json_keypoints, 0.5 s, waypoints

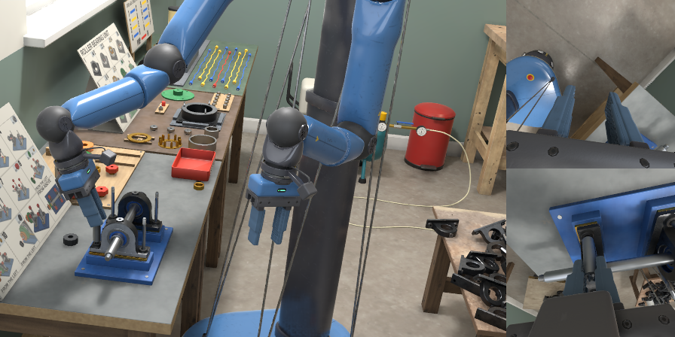R 579 -72 111, -25 28 -93, -75 -66 0, 16. L 420 277 179, 13 2 -99, 94 -32 12, 40. Base. Camera 1267 1032 832, -66 -63 -41, -72 69 9
{"right": {"points": [609.8, -105.5, 222.1, 592.8, -59.7, 111.0, 566.0, -83.4, 111.1]}, "left": {"points": [403.5, 274.0, 297.7, 448.0, 266.8, 182.5, 391.3, 286.4, 175.2]}, "base": [0.0, 0.0, 0.000]}

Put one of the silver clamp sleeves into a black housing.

{"right": {"points": [610.0, -105.4, 214.7, 598.6, -54.7, 103.6, 560.6, -88.4, 103.8]}, "left": {"points": [403.2, 274.0, 297.9, 447.6, 266.8, 182.6, 391.0, 286.4, 175.3]}, "base": [-0.1, -0.1, 0.000]}
